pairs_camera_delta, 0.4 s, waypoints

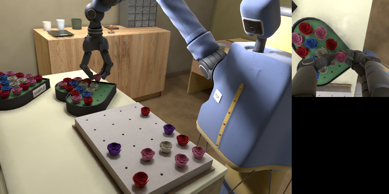R -218 -99 1029, -6 88 46, 80 -23 55, 28, tips 0 -25 177, 15 25 178, -15 24 178. Base. Camera 1256, 8 -89 -44

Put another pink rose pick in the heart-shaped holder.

position x=-2 y=+19 z=+10 grip=-15 thumb thumb_x=+0 thumb_y=+8 thumb_z=-2 index index_x=+0 index_y=-5 index_z=-1 middle middle_x=+0 middle_y=-6 middle_z=-2 | base forward=+0 left=+0 turn_left=+0.0
